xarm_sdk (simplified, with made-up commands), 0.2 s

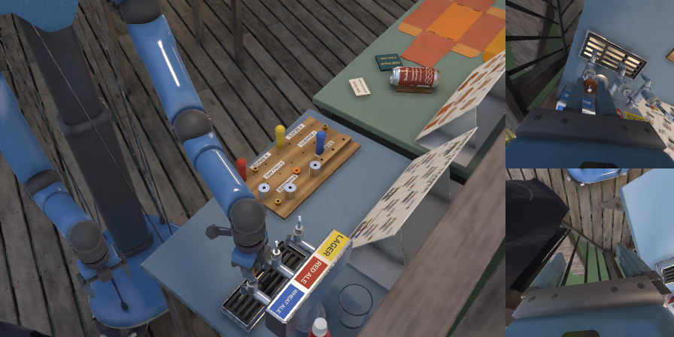R 478 -165 150, 0 0 -100, 0 100 0, 94. L 720 138 274, 0 0 -100, -51 86 0, 24. Base. Camera 1244 -154 1341, -56 33 -76, 54 84 -4
right.set_servo_cartesian([477.7, -164.8, 150.4, -180.0, 0.0, 180.0])
right.set_gripper_position(850)
left.set_servo_cartesian([719.6, 137.6, 273.9, 179.9, 0.1, -149.4])
left.set_gripper_position(216)
base.move(0.0, 0.0, 0.0)

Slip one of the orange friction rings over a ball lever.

right.set_servo_cartesian([477.8, -164.7, 150.3, -180.0, 0.0, 180.0])
left.set_servo_cartesian([719.9, 137.5, 259.5, 179.9, 0.1, -149.4])
left.set_gripper_position(191)
